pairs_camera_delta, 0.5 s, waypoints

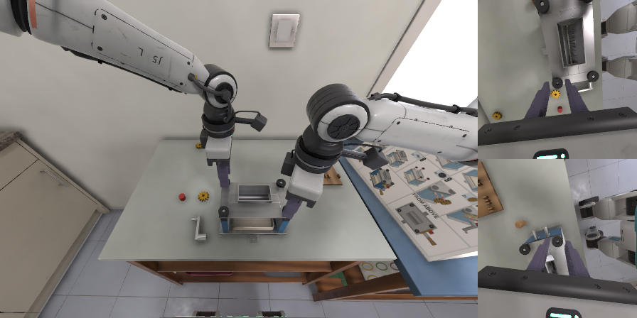R 129 117 402, 0 69 72, -41 66 -63, 37. L -40 52 467, 1 70 71, -3 71 -70, 37. Base. Head 0 46. Camera 526, 0 -70 -72

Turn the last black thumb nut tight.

R: position x=+1 y=+15 z=+16 | L: position x=-1 y=+13 z=+14 rotation rx=+0.5 ry=+0.0 rz=+0.0 | base forward=+0 left=+0 turn_left=+0.0 | head pan=-0.1 tilt=+0.0
